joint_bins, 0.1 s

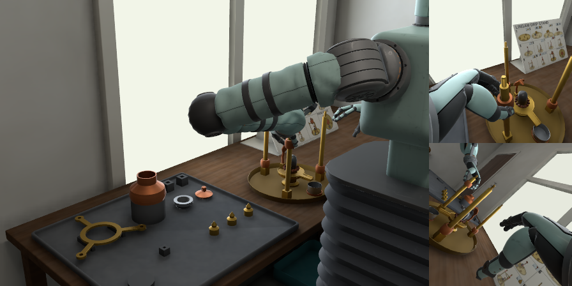R joints -2 29 26 87 133 -99 -52, 378 -370 152, 36 52 -78, 44 64 63, 81, tips 13 -9 103, 20 89 104, 5 89 105. L joints 61 42 -87 123 25 -62 143, 369 -36 190, -5 -64 -77, -100 9 0, 25, tips 12 -20 104, 20 -57 105, 5 -57 105. Torso joints 348. Base. Camera -409 1063 698, 66 -66 -36, -71 -70 0

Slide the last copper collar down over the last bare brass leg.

128 128 128 128 128 128 128 255 128 128 128 128 128 128 128 128 128 121 124 125 118 116 135 127 31 128 128 128 128 128 128 128 128 128 128 128 128 128
